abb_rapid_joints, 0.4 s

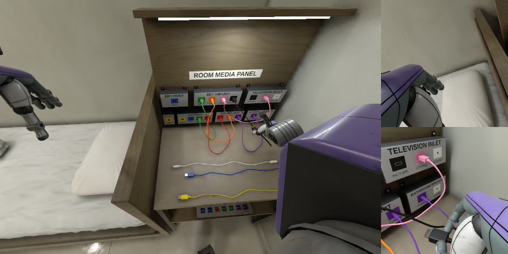R joints -7 32 31 125 10 -76 92, 352 -500 927, 53 6 -85, 7 -100 -3, 7, tips 20 31 108, 18 60 110, 7 45 63, -10 43 56. L joints 98 45 -50 122 63 -107 61, 468 152 1187, 0 0 -100, -100 0 0, 96, tips 15 12 123, 21 -106 124, 4 -106 125, -13 -107 122. Torso joints 484. Base. Head -27 46. Camera 130 -36 1377, 62 -31 -72, -45 -89 0
T_ROB_R: MoveAbsJ [-7.5,32.1,31.4,124.9,9.7,-76.0,92.5], vmax, fine, tool0;
T_ROB_R: g_MoveTo 6.7;
T_ROB_R: Set_thumb [20.2,31.0,108.2];
T_ROB_R: Set_index [18.0,60.2,110.1];
T_ROB_R: Set_middle [6.6,45.0,63.2];
T_ROB_R: Set_ring [-9.9,42.9,55.6];
T_ROB_L: MoveAbsJ [97.8,45.0,-49.8,121.6,62.9,-107.3,60.6], vmax, fine, tool0;
T_ROB_L: g_MoveTo 96.0;
T_ROB_L: Set_thumb [15.1,12.0,123.1];
T_ROB_L: Set_index [21.1,-105.7,124.2];
T_ROB_L: Set_middle [4.0,-106.2,125.3];
T_ROB_L: Set_ring [-12.5,-106.9,121.5];
Set_torso [484.1];
Set_base [0.0,0.0,0.0];
Set_head [-26.8,45.8];

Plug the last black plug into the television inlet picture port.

T_ROB_R: MoveAbsJ [16.5,41.2,20.3,110.5,0.8,-91.8,100.2], vmax, fine, tool0;
T_ROB_R: g_MoveTo 0.0;
T_ROB_R: Set_thumb [21.3,59.2,87.1];
T_ROB_R: Set_index [25.5,27.8,83.7];
T_ROB_R: Set_middle [6.6,45.1,63.2];
T_ROB_R: Set_ring [-9.9,42.5,55.9];
T_ROB_L: MoveAbsJ [98.1,45.0,-49.6,121.6,63.1,-107.5,60.6], vmax, fine, tool0;
Set_torso [482.9];
